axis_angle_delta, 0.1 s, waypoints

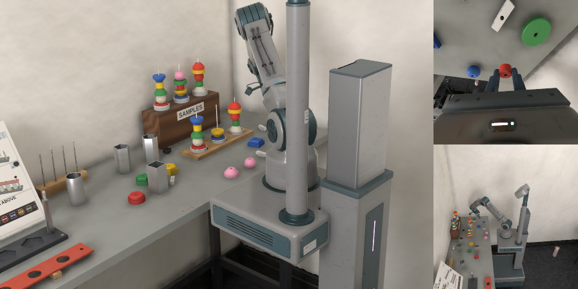R 419 -412 57, -37 -21 -91, 47 -88 1, 27. Base. Camera -843 1127 789, 67 -63 -39, -70 -71 -5

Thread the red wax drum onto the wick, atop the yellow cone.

position: 1.3 8.5 5.0; rotation: -0.15 0.29 0.95 0.6; gripper: 0.0
base: 0.0 0.0 0.0
